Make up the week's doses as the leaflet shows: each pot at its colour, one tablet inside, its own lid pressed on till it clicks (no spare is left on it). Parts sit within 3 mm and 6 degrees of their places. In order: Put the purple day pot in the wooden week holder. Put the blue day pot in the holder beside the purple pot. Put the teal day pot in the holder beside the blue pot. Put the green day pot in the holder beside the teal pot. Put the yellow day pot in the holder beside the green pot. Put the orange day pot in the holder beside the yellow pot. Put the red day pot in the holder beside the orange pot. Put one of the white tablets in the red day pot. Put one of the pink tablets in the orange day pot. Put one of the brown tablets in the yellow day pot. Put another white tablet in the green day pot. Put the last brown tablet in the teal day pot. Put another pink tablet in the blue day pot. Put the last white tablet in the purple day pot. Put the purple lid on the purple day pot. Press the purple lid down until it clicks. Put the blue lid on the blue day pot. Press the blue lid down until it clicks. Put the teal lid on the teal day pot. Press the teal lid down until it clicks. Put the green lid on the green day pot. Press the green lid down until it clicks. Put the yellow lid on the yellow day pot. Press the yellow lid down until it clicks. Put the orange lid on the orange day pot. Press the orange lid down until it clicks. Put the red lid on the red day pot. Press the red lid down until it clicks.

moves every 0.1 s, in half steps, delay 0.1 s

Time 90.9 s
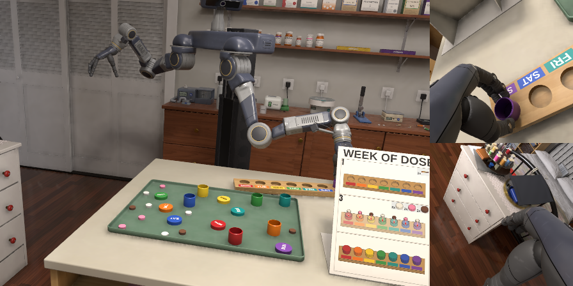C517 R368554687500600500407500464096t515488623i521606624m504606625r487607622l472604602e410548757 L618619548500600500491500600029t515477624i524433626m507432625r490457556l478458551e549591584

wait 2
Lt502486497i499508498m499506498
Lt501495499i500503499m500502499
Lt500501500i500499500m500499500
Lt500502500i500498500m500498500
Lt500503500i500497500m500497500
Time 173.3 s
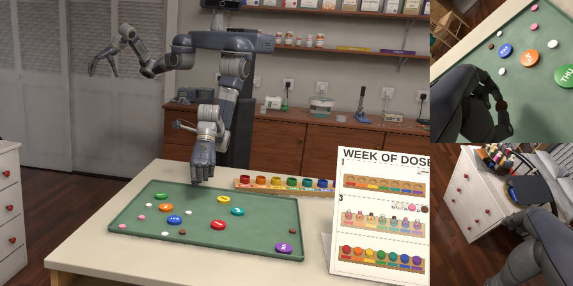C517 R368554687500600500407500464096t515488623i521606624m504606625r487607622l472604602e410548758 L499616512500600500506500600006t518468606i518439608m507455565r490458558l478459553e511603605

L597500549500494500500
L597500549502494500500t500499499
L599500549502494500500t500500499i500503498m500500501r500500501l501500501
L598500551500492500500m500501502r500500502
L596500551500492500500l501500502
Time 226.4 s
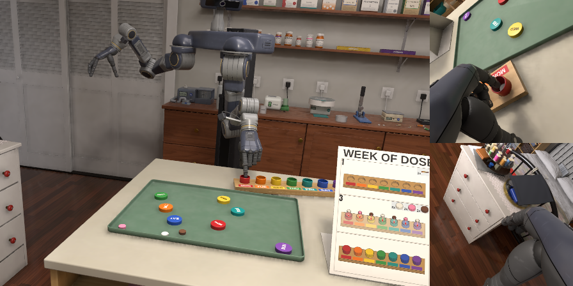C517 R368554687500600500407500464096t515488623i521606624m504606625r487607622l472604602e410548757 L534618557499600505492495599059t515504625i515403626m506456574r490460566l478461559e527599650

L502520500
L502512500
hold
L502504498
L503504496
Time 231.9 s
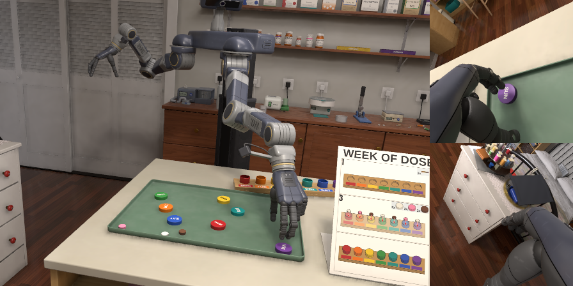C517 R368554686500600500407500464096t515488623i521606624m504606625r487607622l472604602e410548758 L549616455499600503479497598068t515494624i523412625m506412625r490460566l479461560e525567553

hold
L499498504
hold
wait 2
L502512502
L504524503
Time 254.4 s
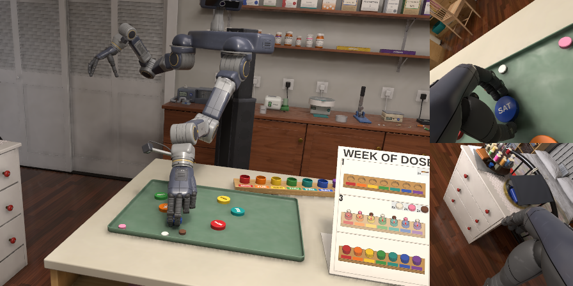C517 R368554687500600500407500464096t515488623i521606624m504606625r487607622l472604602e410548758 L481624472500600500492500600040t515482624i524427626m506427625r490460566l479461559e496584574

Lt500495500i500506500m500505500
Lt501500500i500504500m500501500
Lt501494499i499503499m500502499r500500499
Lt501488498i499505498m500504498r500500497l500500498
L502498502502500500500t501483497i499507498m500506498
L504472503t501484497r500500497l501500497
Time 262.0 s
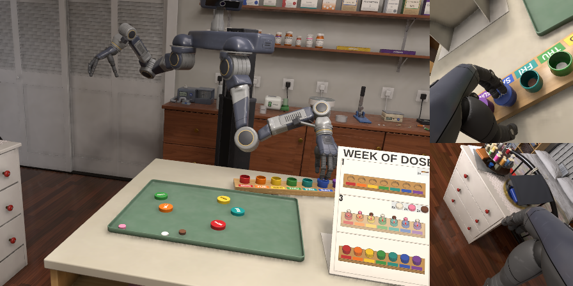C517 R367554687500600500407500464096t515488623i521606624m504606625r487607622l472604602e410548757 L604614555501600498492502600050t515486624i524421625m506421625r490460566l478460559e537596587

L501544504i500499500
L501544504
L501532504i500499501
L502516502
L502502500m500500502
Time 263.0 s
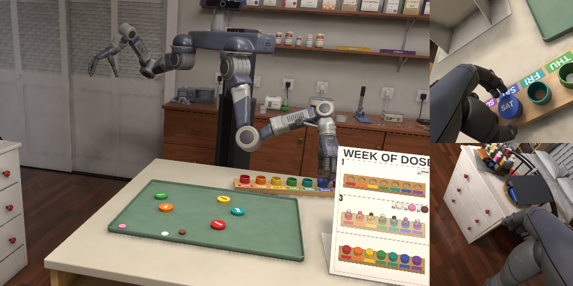C517 R368554687500600500407500464096t515488623i521606624m504606625r487607622l472604602e410548757 L605614547500600500492500600050t515486624i524420626m506420626r490460566l478460559e539594584

L502516500
L502512502
L500506502
hold
hold
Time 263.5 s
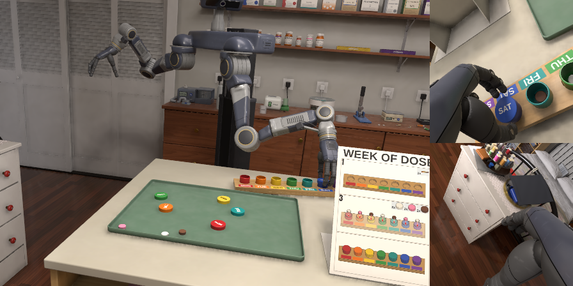C517 R368554687500600500407500464096t515488623i521606624m504606625r487607622l472604602e410548757 L604617547500600500491500600050t515486624i524420626m506420625r490460566l478460559e538595585

hold
Lt500495500i500505500m500505500
hold
Lt500495500i500506500m500505500
Lt500496500i500506500m500505500
Lt500496500i500506500m500504500
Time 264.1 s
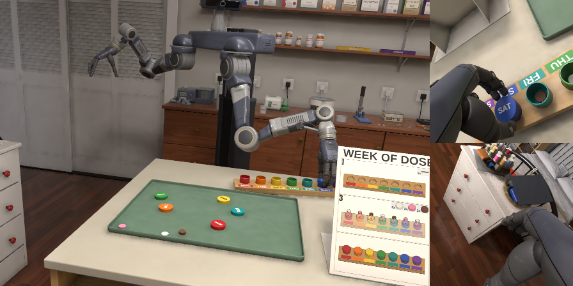C517 R368554687500600500407500464096t515488623i521606624m504606625r487607622l472604602e410548757 L604617547500600500491500600038t515481625i524427626m506427625r490460566l478460559e538595585

Lt500501500i500506500m500505500
Lt500497500i500502500m500501500
Lt501491498i499503499m500501499r500500499l501500499
Lt501486498i499503499m500502499r500500497l501500497
Li499505499m500504499
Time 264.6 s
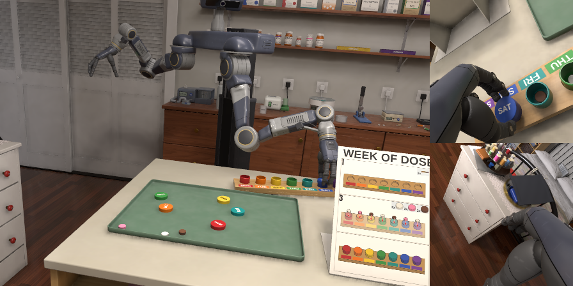C517 R368554687500600500407500464096t515488623i521606624m504606625r487607622l472604602e410548757 L604617547500600500491500600036t515479624i524429626m506428625r490460565l479460558e538595585

L502498500t501488498i499508499m500506499r500500497l501500498
L502492500i499508498r500500497l500500498
L502486500l500500498
L502482502r500500497l500500498
L502484502e502492488
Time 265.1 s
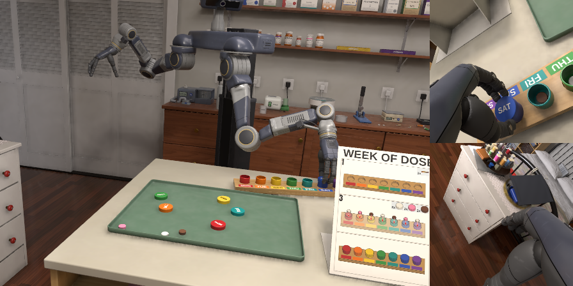C517 R368554687500600500407500464096t515488623i521606624m504606625r487607622l472604602e410548757 L604614547500600500491500600035t515479624i524429625m506429625r490460560l479460554e539594584

L502488500r500499497l500499498
L500494500
hold
Lr499499499l500499499
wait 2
L502500502r500499499l500500499
L504502503
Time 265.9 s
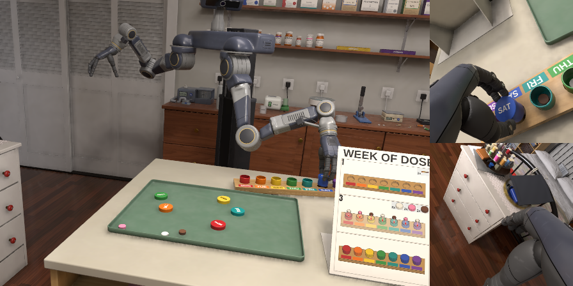C517 R368554687500600500407500464096t515488623i521606624m504606625r487607622l472604602e410548757 L604613547500600500491500600035t515479624i524429625m506429625r490458557l478458551e539593583

L504508503
L502514502
L500518502
L500518502
L500510502
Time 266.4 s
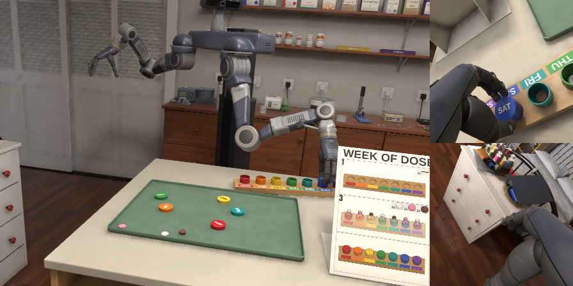C517 R368554687500600500407500464096t515488623i521606624m504606625r487607622l472604602e410548757 L605616547500600500491500600035t515479624i524429625m506429625r490458556l478459551e538594584

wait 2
Lt501491498i499505499m500504498
Lt500497500i500502500m500501500
Lt500501500i500499500m500499500
Lt500502500i500498500m500498500
Lt500503500i500496500m500496500
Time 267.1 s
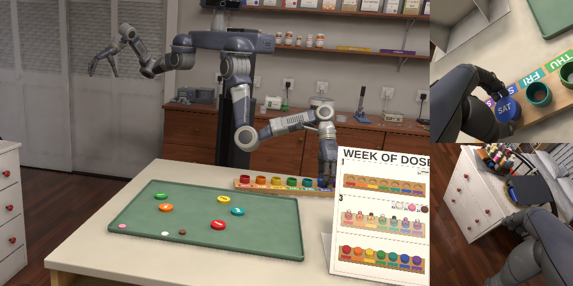C517 R368554687500600500407500464096t515488623i521606624m504606625r487607622l472604602e410548757 L604617547500600500491500600038t515481625i524428626m506428625r490458556l478459551e537595584

Lt500504500i500496500m500495500
Lt500505500i500493500m500493500r500500503l501501504
Lr500501504l500501503
Lr500502507l501502506
Ll500500503
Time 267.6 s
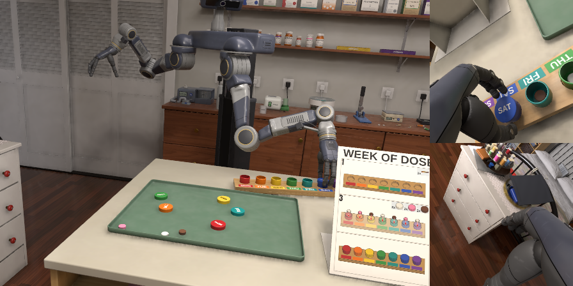C517 R368554687500600500407500464096t515488623i521606624m504606625r487607622l472604602e410548757 L604617547500600500491500600051t515486625i524420626m506420625r490459560l478460554e537595584

L500498500r500501505l500500503
L489480492r500500502l500500502
L473462481r500500502
L450466464
L428482450l501500501
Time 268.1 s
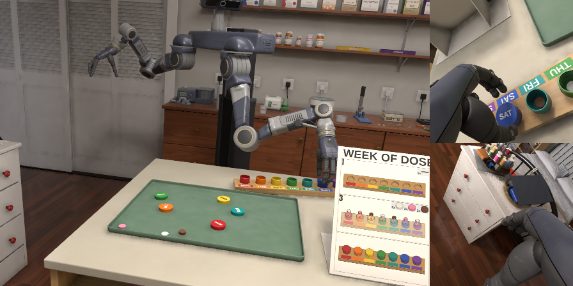C517 R368554687500600500407500464096t515488623i521606624m504606625r487607622l472604602e410548757 L600611544500600500491500600052t515487625i524420626m506419625r490460566l478460558e535595583

L419494444
L417498444
L417500442
L419500442
L419500444
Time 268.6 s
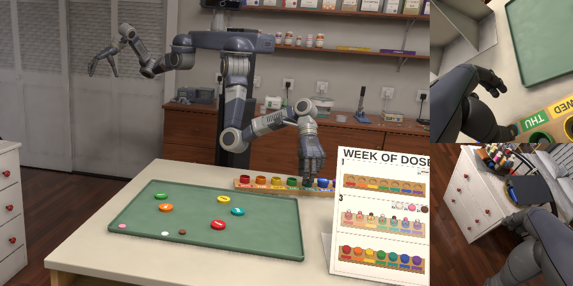C517 R368554687500600500407500464096t515488623i521606624m504606625r487607622l472604602e410548757 L578610528500600501491499600052t515487625i524420626m506419625r490460566l479460559e522598588

L419500442
L417500442
L417500442
L419498442
L419498442
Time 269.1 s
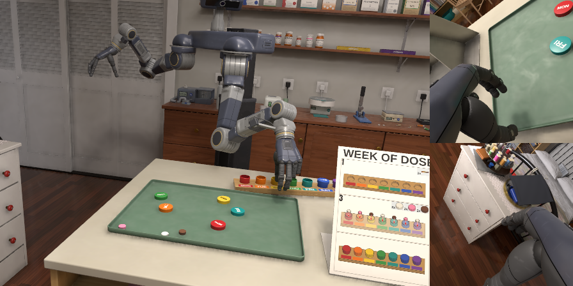C517 R368554687500600500407500464096t515488623i521606624m504606625r487607622l472604602e410548758 L555610512500600501491499600052t515487625i524420626m506419625r490460566l479460559e515598589

L417500443
L417500443
L421506442
L427516447
L446530463
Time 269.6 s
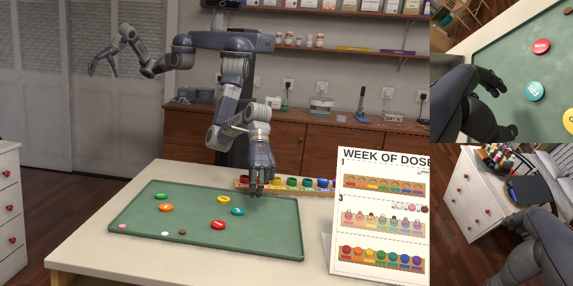C517 R368554687500600500407500464096t515488623i521606624m504606625r487607622l472604602e410548758 L532611496500600501491499600052t515487625i524420626m506419625r490460566l479460559e509596585

L470536478
L489526492
hold
hold
hold
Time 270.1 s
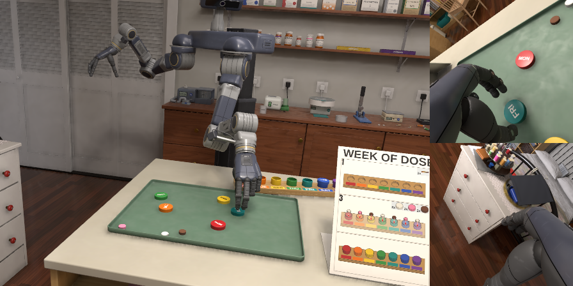C517 R368554687500600500407500464096t515488623i521606624m504606625r487607622l472604602e410548758 L526617492500600500491500600052t515487625i524420626m506419625r490460566l479460559e508596586

hold
hold
L502498500
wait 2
L502500500
hold
L502502500
L502516500
L502532500
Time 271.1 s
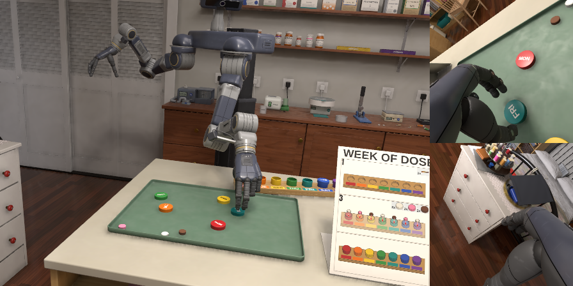C517 R368554687500600500407500464096t515488623i521606624m504606625r487607622l472604602e410548758 L526619492500600500491500600052t515487625i524420626m506419625r490460566l479460559e508596587

L500534500498500500500
L500526502
L502514502
hold
hold
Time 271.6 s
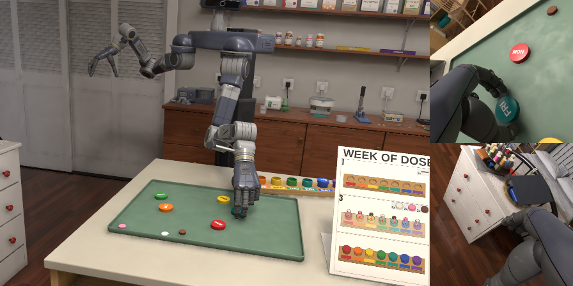C517 R368554687500600500407500464096t515488623i521606624m504606625r487607622l472604602e410548758 L526624492500600500492501600052t515487625i524420626m506419625r490460566l479460559e509598589

Lt500495500i500505500m500505500
hold
Li500505500m500505500
Lt500495500i500506500m500505500
Lt500495500i500506500m500505500
Li500506500m500505500
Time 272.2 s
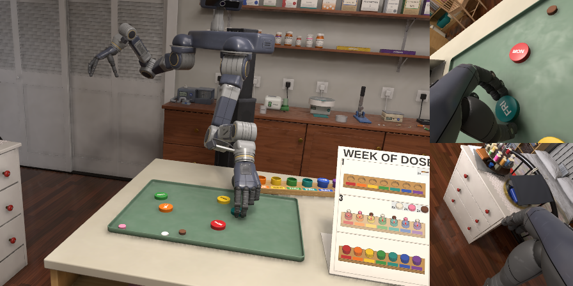C517 R368554687500600500407500464096t515488623i521606624m504606625r487607622l472604602e410548758 L526624492500600500491500600041t515483625i524428626m506427625r490460566l479460559e509598589

Lt500494500i500506500m500505500
Lt500499500i500501500m500505500
Lt500497499i500503499m500501500
Lt501491499i499505499m500502499r500500499
Lt501485497i499507498m500504498r500500497l500500497
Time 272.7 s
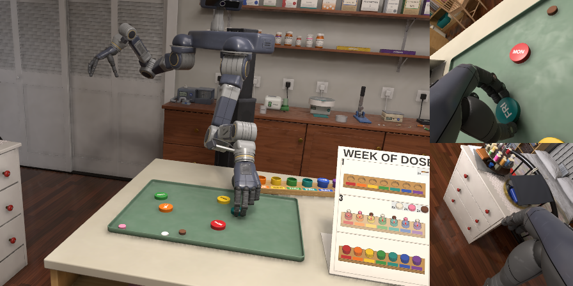C517 R368554687500600500407500464096t515488623i521606624m504606625r487607622l472604602e410548758 L526624492500600500491500600037t515483625i524431626m506431626r490460566l479460559e509598589

Lt501482497i499508498m500506498
L502486500r500500497
L502458500i499509498m500507498r500500497l501499498
L516438513t502484497r500500497l501499498
L542438535r500500497l500499498
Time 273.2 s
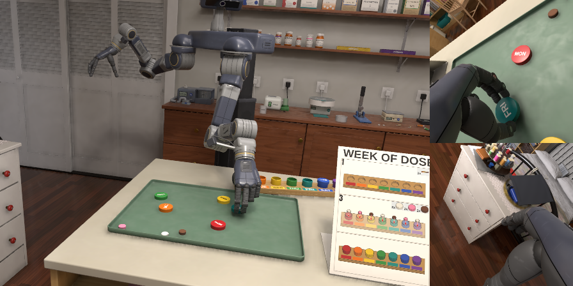C517 R368554686500600500407500464096t515488623i521606624m504606625r487607622l472604602e410548758 L526619492500600500492500600035t514481624i525432626m507432625r490460562l479460555e509597587

L565454555
L577478566i498509498r500499497l500500498e513510515
L583494569
L582500571r500499498l500499498
L582500571
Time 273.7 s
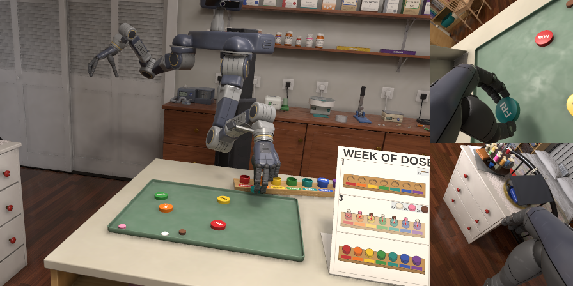C517 R368554687500600500407500464096t515488623i521606624m504606625r487607622l472604602e410548758 L545611508500600499491501600035t515481624i524432626m507432625r490459558l479459553e513600592

L584500571r500499499l500499499
L584500571
L582502571
L582500571r499499499
L584500571
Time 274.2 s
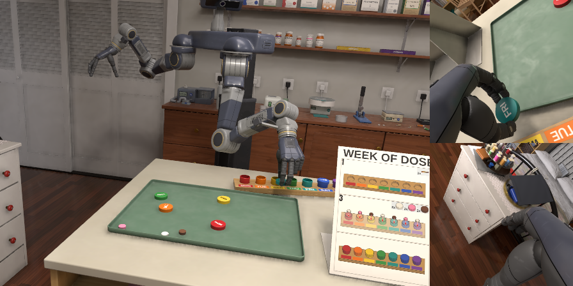C517 R368554687500600500407500464096t515488623i521606624m504606625r487607622l472604602e410548758 L567611527500600499492501600035t515481624i524432626m507432625r490458557l478458551e519601594

L583500569
L579500566
L568500558
L553500545
L531500528
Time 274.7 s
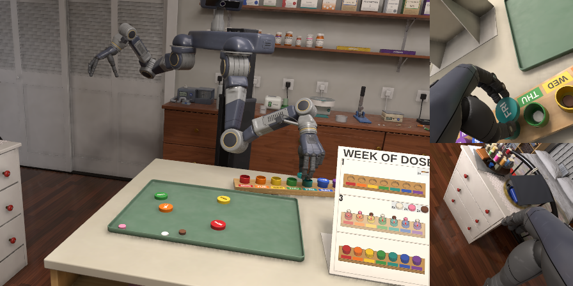C517 R368554687500600500407500464096t515488623i521606624m504606625r487607622l472604602e410548757 L588611544500600499492501600035t515481624i524432626m507432625r490458556l478458551e528599589

L514500511
hold
hold
hold
hold
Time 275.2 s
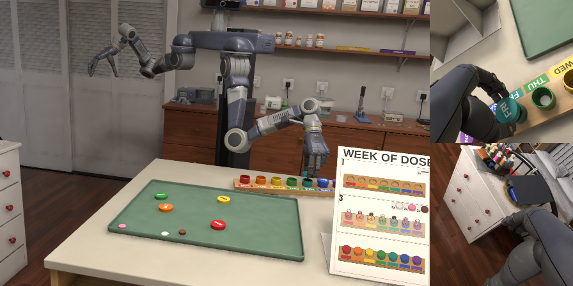C517 R368554687500600500407500464096t515488623i521606624m504606625r487607622l472604602e410548757 L591611547500600499492501600035t515481624i524432626m507432625r490458556l478458551e529598589

L501504504488500500500
L501510506476500497500
L500512510470500498500
L500512510472500499500
L501510506482500499500
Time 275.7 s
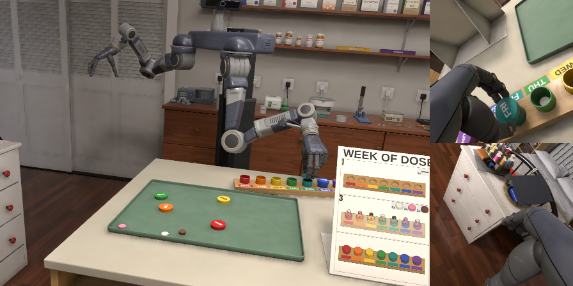C517 R368554687500600500407500464096t515488623i521606624m504606625r487607622l472604602e410548757 L590613547502598480492520598035t515481624i524432626m507432625r490458556l478458551e525602597

L502508502
L503506496
L503504494502500500500
L501504492512500502500
L501504494522500502500
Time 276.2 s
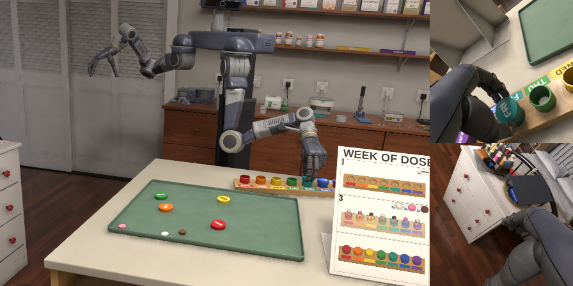C517 R368554687500600500407500464096t515488623i521606624m504606625r487607622l472604602e410548757 L590615547501598481492519598035t515481624i524432626m507432625r490458556l478458551e525602597

L501504494528500501500t503484497r500499500
L503506494530500502500
L503504496520498502500
hold
hold
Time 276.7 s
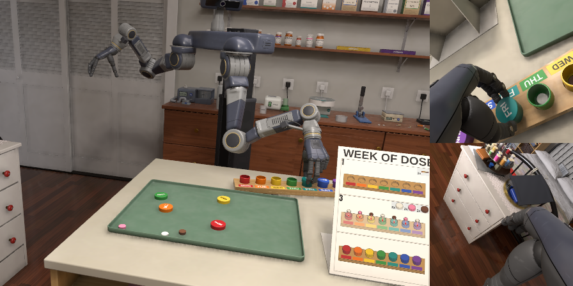C517 R368554686500600500407500464096t515488623i521606624m504606625r487607622l472604602e410548757 L591616546500600500491500600035t516481625i524432626m507432625r490457556l478458551e527600591

hold
L502500502t500492499i499505499m500503499
Lt500501500i500501500m500501500
Lt500501500i500498500m500498500
Lt500502500i500497500m500497500
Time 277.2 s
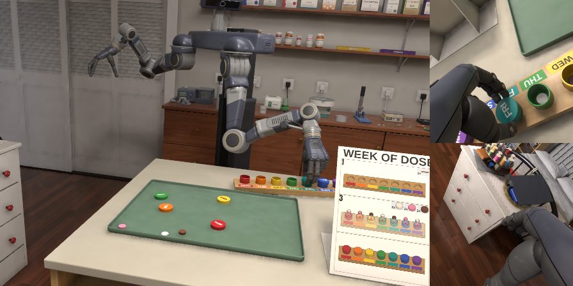C517 R368554687500600500407500464096t515488623i521606624m504606625r487607622l472604602e410548757 L591616546500600500491500600038t516484625i524431626m507431625r490457556l478458551e527600591

Lt500503500i500496500m500496500
Lt500506500i500490500m500491500r500501502l500501501
Lt500503500i500492500r500500504l501503503
Lt499500500r500501504l500501503
Ll501501505
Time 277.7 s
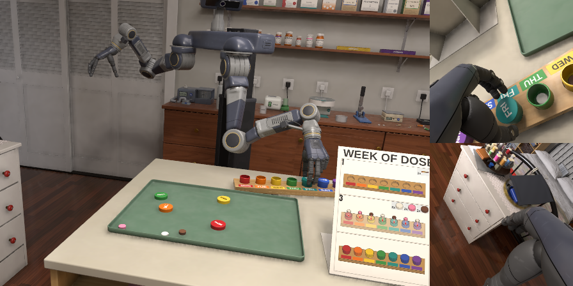C517 R368554687500600500407500464096t515488623i521606624m504606625r487607622l472604602e410548757 L590616546500600500491500600052t515488625i524421626m507421625r490458560l478460554e527600591

Lt500498500r500503504
L502496500r500502504l501501504
L502490500r500501504l500500502
L501486506l500500502
L499484514
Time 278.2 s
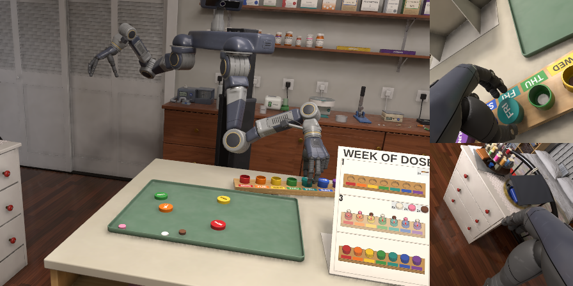C517 R368554687500600500407500464096t515488623i521606624m504606625r487607622l472604602e410548757 L590614547500600500491500600050t515486625i524420626m507421625r490460565l479461559e528599590

L499488528
L497498546
L497508546
L497518526
L501526506
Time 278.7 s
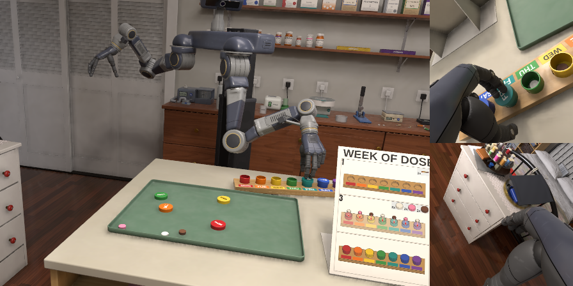C517 R368554687500600500407500464096t515488623i521606624m504606625r487607622l472604602e410548757 L590614555501600499491501600050t515486625i524420626m507421625r490460566l479461560e527601595

L501536504i500501500
L501542504
L501546504m500499501
L502540502
L502524502i499500501
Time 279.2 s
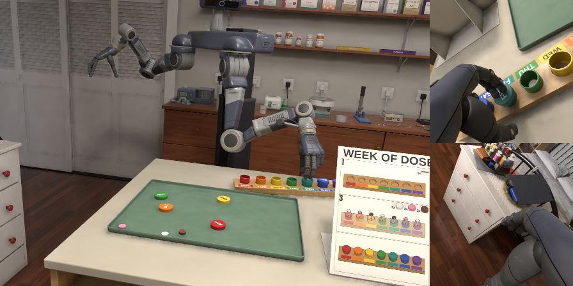C517 R367554688500600500407500464096t515488623i521606624m504606625r487607622l472604602e410548757 L589615555502600494491506599050t515486625i524420625m506421624r490460566l479461560e526602597

L502510502m500498502
L502496500
L503490482
L507492452i500501500m500499501
L508500447m500501500
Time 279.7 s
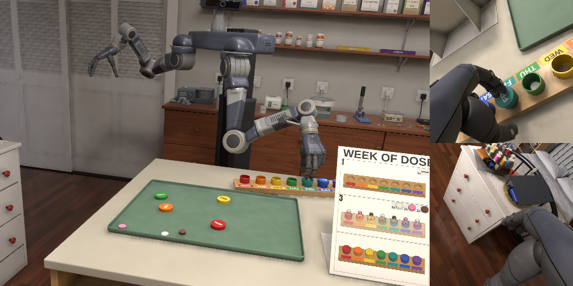C517 R368554687500600500407500464096t515488623i521606624m504606625r487607622l472604602e410548757 L590613550500600499491501600051t515486625i523421626m506420626r490460566l479461560e528600592

L503510472
L501516494m500501499
L502516500
L502510500
hold
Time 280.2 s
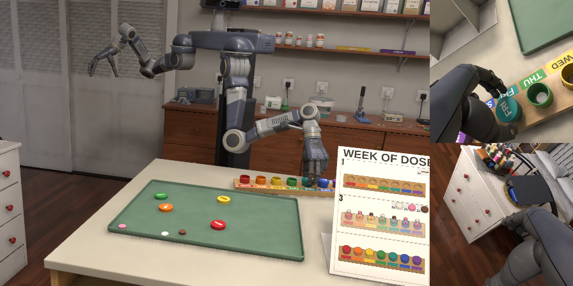C517 R368554687500600500407500464096t515488623i521606624m504606625r487607622l472604602e410548757 L591617546500600500491500600050t515486625i523421626m506421625r490460566l479461560e527600592

hold
hold
L502500502t500495500i500505500m500505500
hold
Lt500495500i500506500m500505500
Lt500496500i500506500m500505500
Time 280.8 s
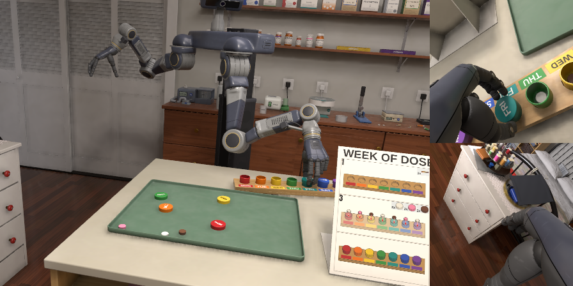C517 R368554687500600500407500464096t515488623i521606624m504606625r487607622l472604602e410548757 L591617547500600500491500600040t515481625i523426626m506426625r490460566l479461560e527600592

Lt500495500i500506500m500505500
Lt500500499i500501500m500505500
Lt500497499i500503499m500501499
Lt500492499i500505499m500502499r500500499l500500499
Lt501486498i500506499m500503499r500500497l501500497
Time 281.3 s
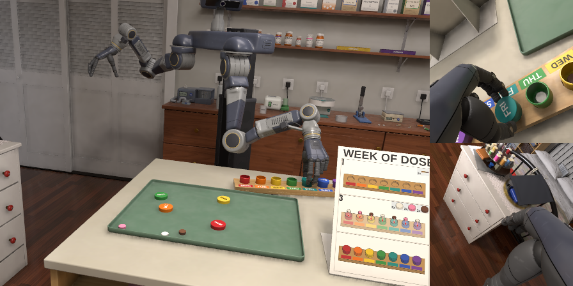C517 R368554687500600500407500464096t515488623i521606624m504606625r487607622l472604602e410548757 L591617547500600500491500600037t515481624i524430626m506429625r490460565l478461560e527600592

Lt501486498i499506499m500504499
L502496500i499508498m500506498r500500497l501499497
L502492500r500500497
L502486500l500500498
L500482502m500505499r500500497l500500498
